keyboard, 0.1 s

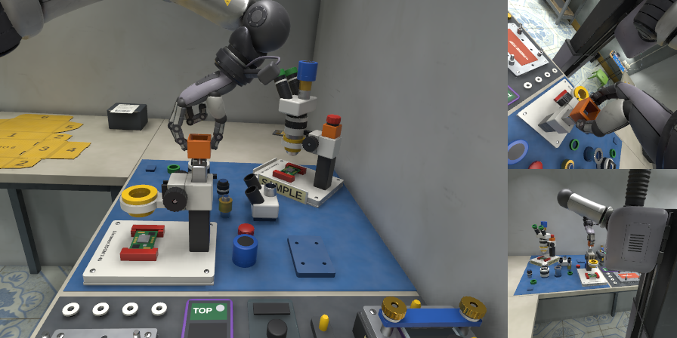R -75 188 500, 1 100 0, -100 1 -9, 31, tips 12 17 104, 19 61 105, 5 61 105, -8 36 47. Base. Camera 413, 3 42 91, 100 -7 0

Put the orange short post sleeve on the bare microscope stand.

> f4 x15
